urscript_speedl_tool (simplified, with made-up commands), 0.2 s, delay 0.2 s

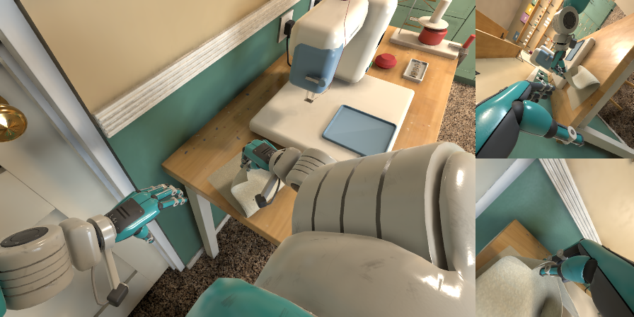R 18 396 293, -26 92 30, -60 -40 69, 0, tips 10 22 84, 17 32 83, 1 32 84, -9 31 82, -18 30 72. L -110 354 158, 26 91 31, -60 41 -69, 63, tips 10 8 81, 14 -69 82, 3 -69 83, -8 -70 80, -19 -69 68. Head -55 52. Camera 1253, 0 79 61, 100 0 0

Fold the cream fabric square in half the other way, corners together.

right: speedl(in_tool([0.000, 0.000, 0.000, 0.00, 0.00, 0.00]), a=5)
right: rq_move(255)
right: set_thumb([0.000, 0.000, 0.000])
right: set_index([0.000, 0.000, 0.000])
right: set_middle([0.000, 0.000, 0.000])
right: set_ring([0.000, 0.000, 0.000])
right: set_little([0.000, 0.000, 0.000])
left: speedl(in_tool([0.000, 0.000, 0.000, 0.00, 0.00, 0.00]), a=5)
left: rq_move(0)
left: set_thumb([0.000, 0.000, 0.000])
left: set_index([0.000, 0.000, 0.000])
left: set_middle([0.000, 0.000, 0.000])
left: set_ring([0.000, 0.000, 0.000])
left: set_little([0.000, 0.000, 0.000])
set_head([0.00, 0.00])
